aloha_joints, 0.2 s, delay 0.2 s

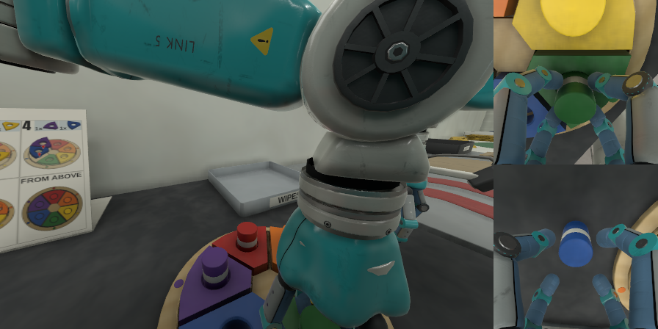R joints 62 62 -60 118 81 -91 -10, 401 -248 70, 0 0 -100, 22 98 0, 53, tips 0 -33 123, 34 0 123, 0 34 123, -33 0 123. L joints 96 8 -87 102 -92 76 29, 268 -79 52, -1 0 -100, 11 -99 0, 35, tips 0 24 122, 25 0 123, 0 -24 123, -23 0 123. Torso joints 402. Base. Camera 170 -6 242, 96 -6 -27, -7 -100 0
[1.679, 0.132, -1.513, 1.773, -1.602, 1.325, 0.505, 0.28, 0.000, 0.024, 0.122, 0.025, 0.000, 0.123, 0.000, -0.024, 0.123, -0.023, 0.000, 0.123, 1.080, 1.084, -1.043, 2.066, 1.421, -1.582, -0.175, 0.42, 0.000, -0.033, 0.123, 0.034, 0.000, 0.123, 0.000, 0.034, 0.123, -0.033, 0.000, 0.123, 0.402, 0.000, 0.000, 0.000]

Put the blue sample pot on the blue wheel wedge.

[1.678, 0.132, -1.513, 1.773, -1.602, 1.325, 0.505, 0.42, 0.000, 0.033, 0.122, 0.034, 0.000, 0.123, 0.000, -0.033, 0.123, -0.033, 0.000, 0.123, 1.039, 1.067, -1.070, 2.047, 1.364, -1.546, -0.187, 0.42, 0.000, -0.033, 0.123, 0.034, 0.000, 0.123, 0.000, 0.034, 0.123, -0.033, 0.000, 0.123, 0.402, 0.000, 0.000, 0.000]
